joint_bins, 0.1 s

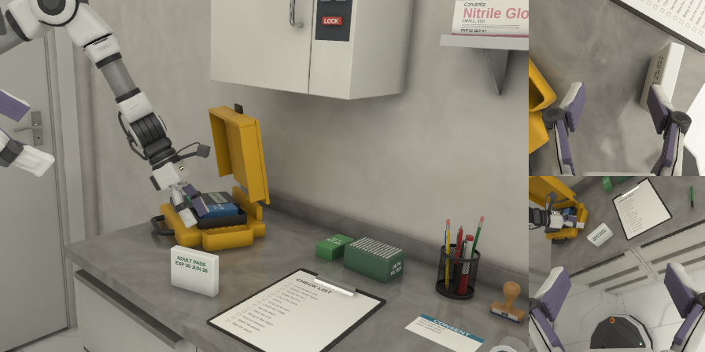R joints 170 39 116 30 -27 116, 545 -274 1317, 53 65 -54, 52 -75 -40, 96. L joints 127 1 99 111 -10 57, 678 218 1040, 51 -16 -84, -25 -97 3, 67. Torso joints 778. Camera 790 -852 1446, 3 96 -28, 100 -2 4

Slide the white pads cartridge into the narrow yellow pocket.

128 128 128 129 128 128 255 128 121 131 146 118 108 177 128
